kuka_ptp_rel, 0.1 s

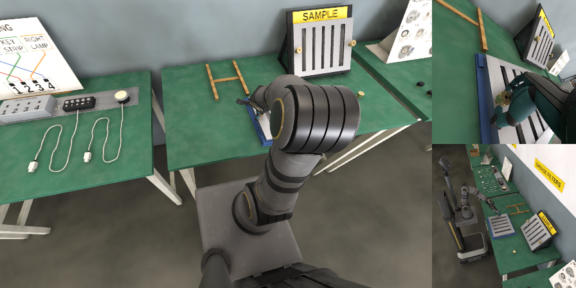R joints 1 5 -15 131 -55 21 79, 427 -148 40, -1 -1 -100, 69 -72 0, 21, tips 13 16 91, 14 63 91, 6 37 62. Torso joints 467. Base. Camera 4 144 602, 49 -11 -86, -22 -98 0

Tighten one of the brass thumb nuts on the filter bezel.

PTP_REL {A1 1.44, A2 -0.19, A3 0.50, A4 0.40, A5 3.55, A6 -2.17, A7 -6.80}
GRIP(21.2)
